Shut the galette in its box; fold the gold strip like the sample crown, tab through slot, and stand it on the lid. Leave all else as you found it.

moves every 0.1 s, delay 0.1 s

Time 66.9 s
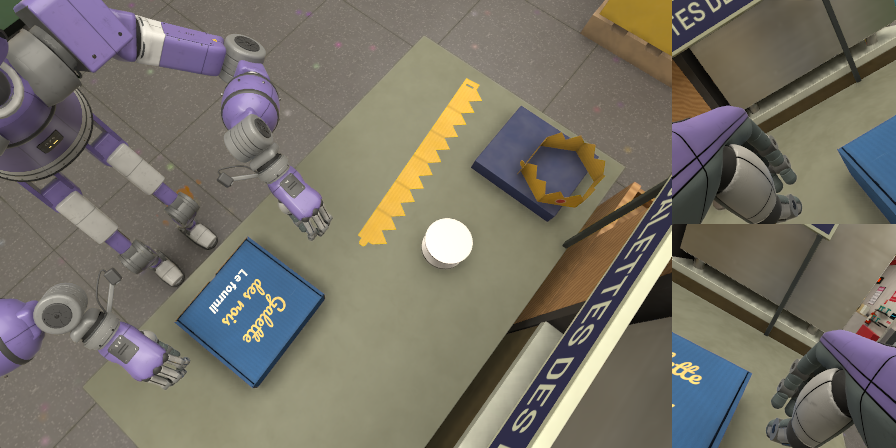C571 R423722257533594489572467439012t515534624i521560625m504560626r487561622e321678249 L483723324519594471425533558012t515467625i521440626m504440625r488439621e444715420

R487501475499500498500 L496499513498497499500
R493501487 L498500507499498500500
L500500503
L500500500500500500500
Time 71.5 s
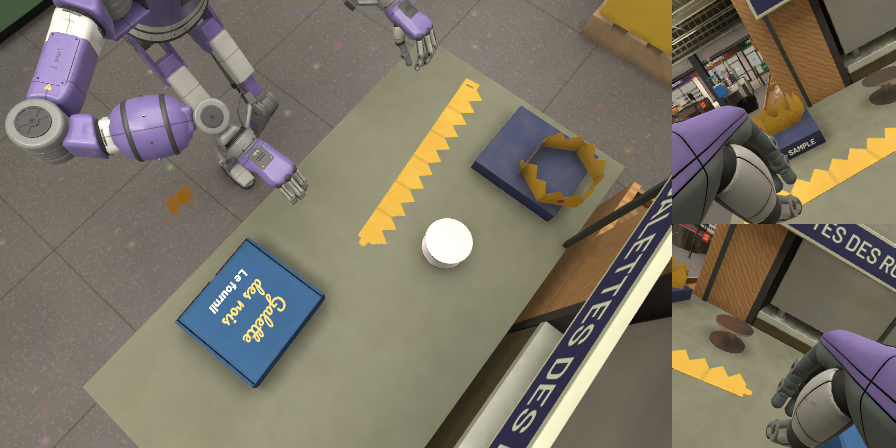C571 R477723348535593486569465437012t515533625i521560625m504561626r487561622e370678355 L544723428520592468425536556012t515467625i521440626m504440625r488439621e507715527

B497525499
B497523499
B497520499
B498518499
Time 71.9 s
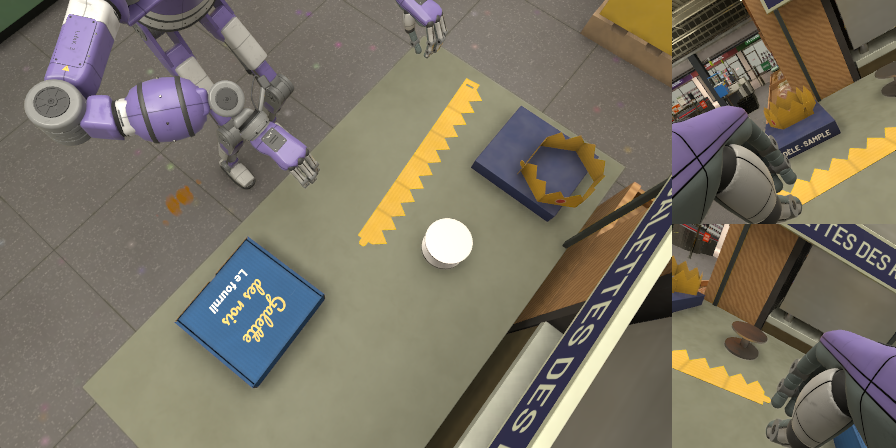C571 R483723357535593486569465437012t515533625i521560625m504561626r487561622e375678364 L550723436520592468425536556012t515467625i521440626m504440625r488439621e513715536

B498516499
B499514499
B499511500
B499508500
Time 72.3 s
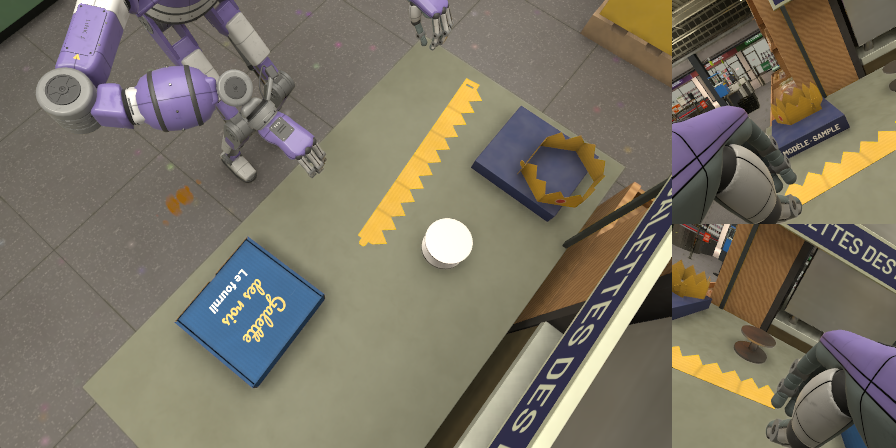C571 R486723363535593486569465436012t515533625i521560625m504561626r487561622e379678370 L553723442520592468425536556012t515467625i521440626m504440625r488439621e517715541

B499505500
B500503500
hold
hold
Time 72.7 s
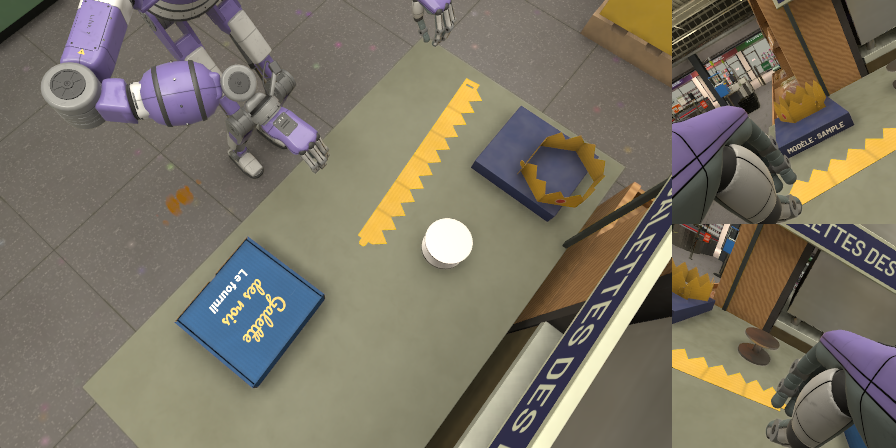C571 R488722365535593486569465436012t515533625i521560625m504561626r487561622e380678372 L554723444520592468426536556012t515467625i521440626m504440625r488439621e518715544

hold
hold
hold
hold
R506503495 L505503496
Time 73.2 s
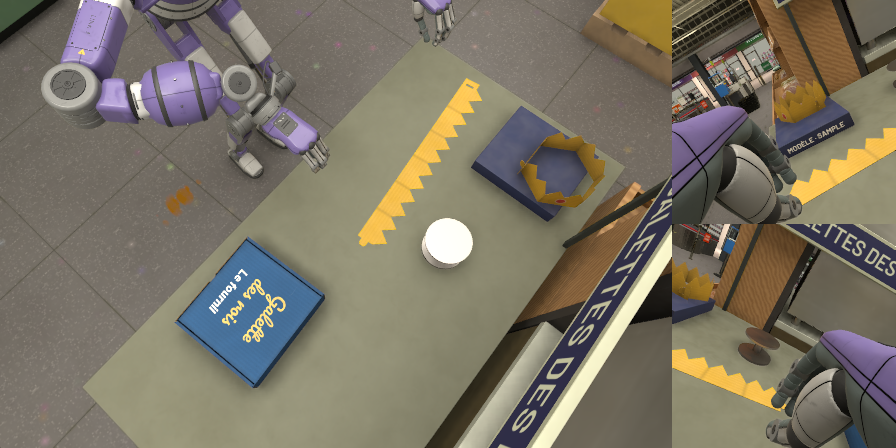C571 R488723365535593486569465436012t515533625i521560625m504561626r487561622e380678372 L555723444520592468425536556012t515467625i521440626m504440625r488439621e519715544

R512506489500499500500 L510506492500499500500
R522511481500498500500 L518511486500498500500
R529515474500497500500 L524515482500497500500
R533517471 L527517479500497500500
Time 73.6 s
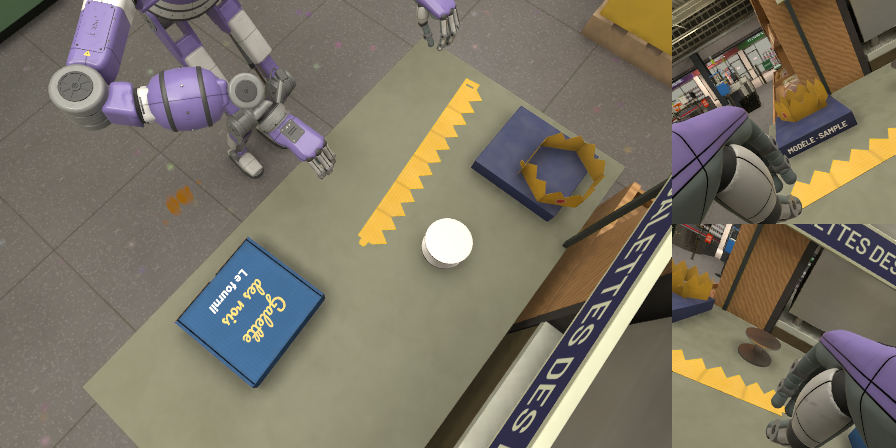C571 R492725361535593487570465437012t515533625i521560625m504561626r487561622e384679371 L559725441520593468425536555012t515467625i521440626m504440625r488439621e519716540

R533517470500498500500e532505499 L528517478500497500500
R533517470500497499500e534503500 L527517479
R534517469499497499500 L528517479500497499500
R534517470499497500500 L528517479500497499500
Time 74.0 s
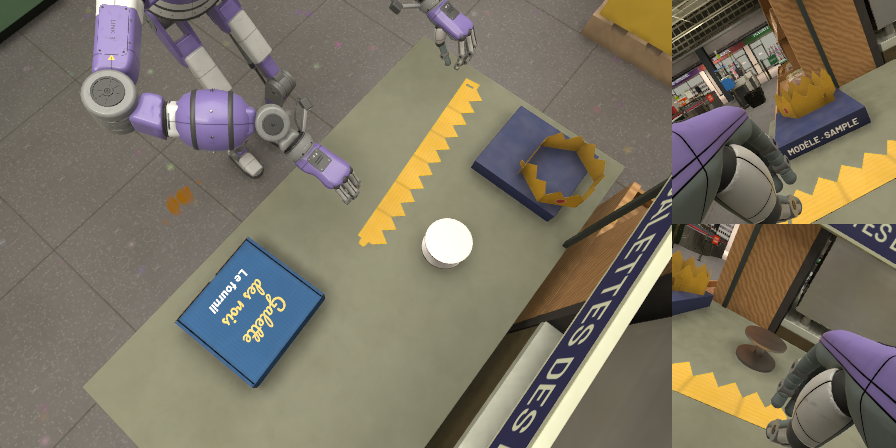C571 R506732349535593489572466440012t515533625i521560625m504561626r487561622e397681371 L570732432521593469423535553012t515467625i521440626m504440625r488439621e519718530

R533517470500498500500 L528516478499497500500
R533517470500498499500 L527517479499497500500
R531519472500497500500 L525518480500497500500
R526519477 L521519484500498499500
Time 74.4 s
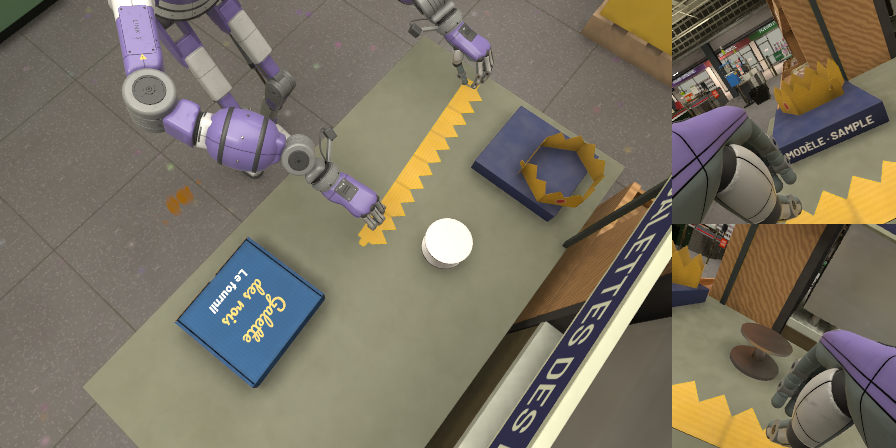C571 R520739337535593490574466442012t515533625i521560625m504561626r487561622e414684374 L581739424522593469420535549012t515467625i521440626m504440625r488439621e520718518

R518518483499499499500 L515520490500498499500
R510518490 L508520495
R504516495 L503516498
R501511498 L500511500
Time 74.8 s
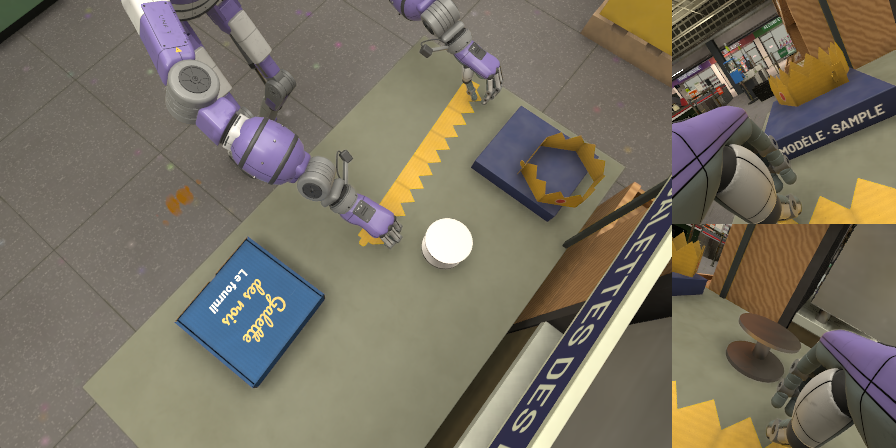C571 R528747330536593491576465444012t515533625i521560625m504561626r487561622e430686380 L588747419523593470419535547012t515467625i521440626m504440625r488439621e519718509

R500507500 L499507500
hold
L500503500
hold
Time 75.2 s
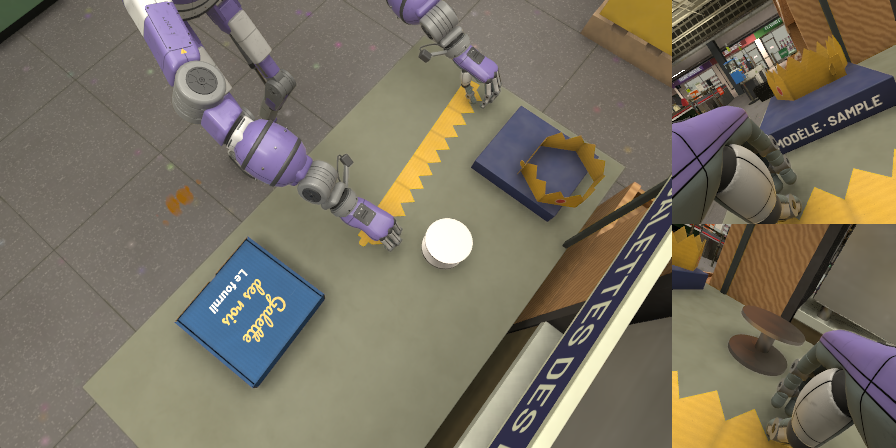C571 R528750330536593491575465444011t515535624i521560625m504561626r487561622e431689381 L588750419523593470419536547011t515466624i521440626m504440625r488439621e518719509

hold
L500502500t500502500
R499502501t499497501 L499502501
R495502503 L497502503
R490503508500501501500e482496491 L493501506500501500500t500504501e501502512
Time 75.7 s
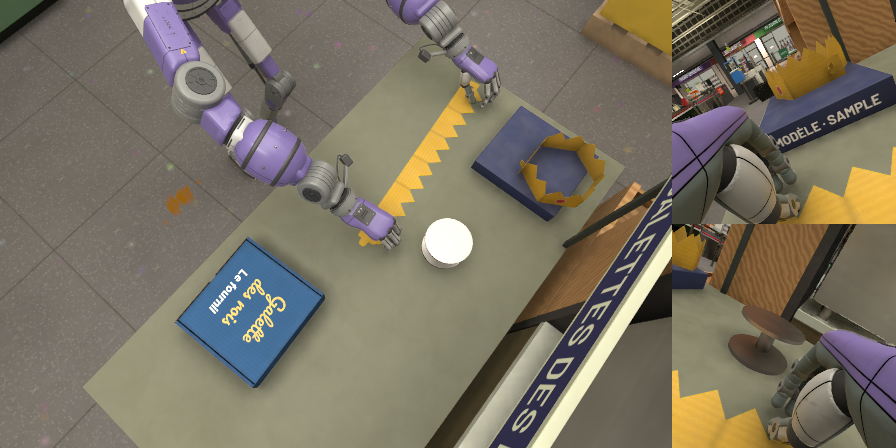C571 R528750330536593491575465444010t515536624i521560625m504561626r487561622e431689381 L588750419523593470419536547009t515464623i521440626m504440625r488439621e518719509

R482503515t499495501 L487500511
R477502519500502500500 L482500515500502500500t499505502
R473501520t498492501 L479501517
R471501522500502500500t498492501 L478501518500502500500t499504501
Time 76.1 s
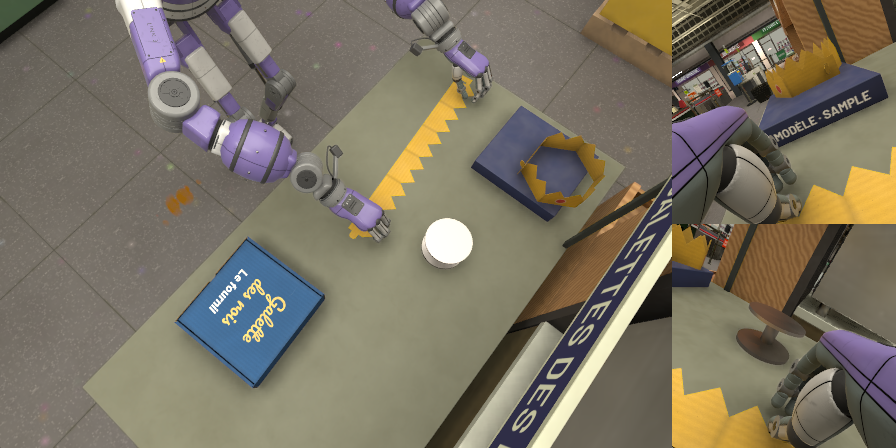C571 R520750336536593490574465443009t516537624i521560625m504561626r487561622e420690377 L582750424523592469420536549011t516466624i521440626m504440625r488439621e517721516

R471501523500502500500t498492502 L478502519500502500500
R471501523500502500500 L478502519500502501500t499505501
R472501522500502500500t499493502 L478502518501502501500t498505501
R471502523500502500500t499493501e468502499 L478502519501502500500t498506501
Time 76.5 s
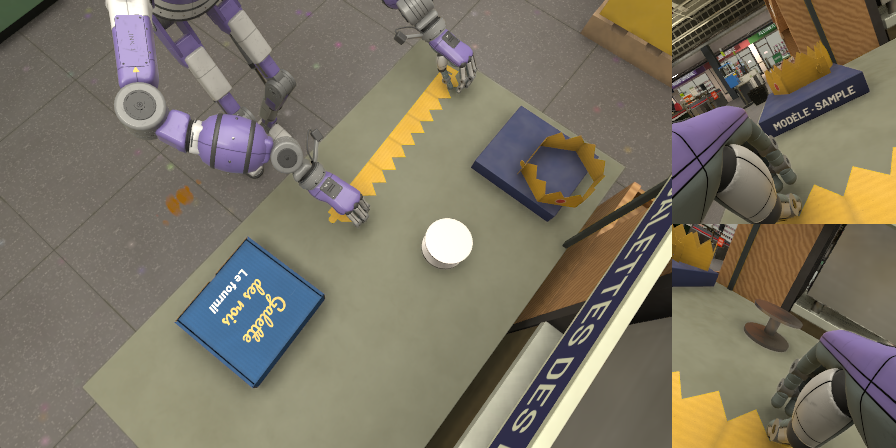C571 R509750345536593488573465441012t515534624i521560625m504561626r487561622e403694374 L573750431522592468422536551010t516465624i521440626m504440625r488439621e514725527

R471502523 L478501519500502500500
R471502524500502500500 L478502519500502501500e495499527
R471502523 L478502518501502501500t498506501
R471502523500502501500 L478502519501502500500
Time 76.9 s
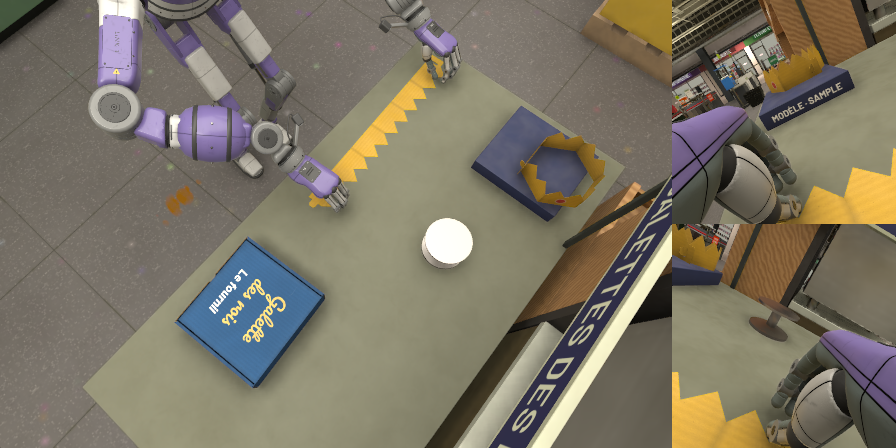C571 R497750354536592487571464439013t515533624i521560625m504561626r487561622e391695374 L563750439521592468423536553011t515466624i521440626m504440625r488439621e512726537

R471502523500502501500 L477502519500502500500
R472502523t498495501 L478502519500502500500
R475502520501502500500e480496503 L481502516
R480502517e484495502 L485502513501502501500
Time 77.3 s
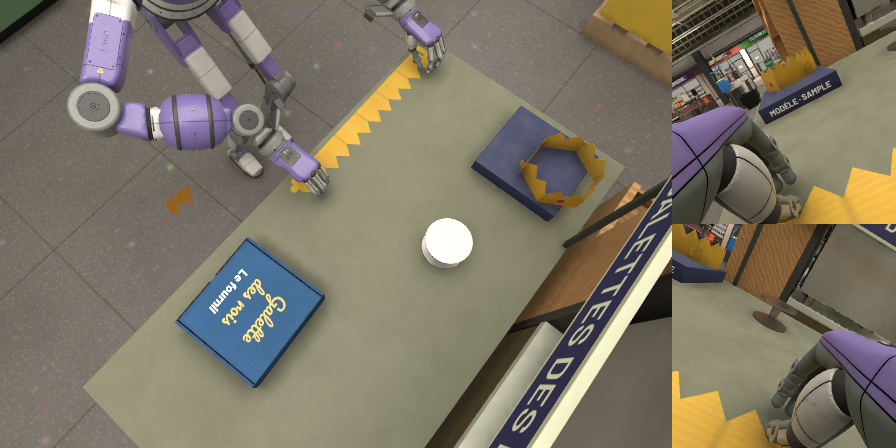C571 R486750363535593486570464438013t515533624i521560625m504561626r487561622e380695375 L554750446521592467425536555011t515466624i521440626m504440625r488439621e509725547

R485502512 L489502509
R490501508 L493502506t498506501
L497501503
R499498500 L500498501
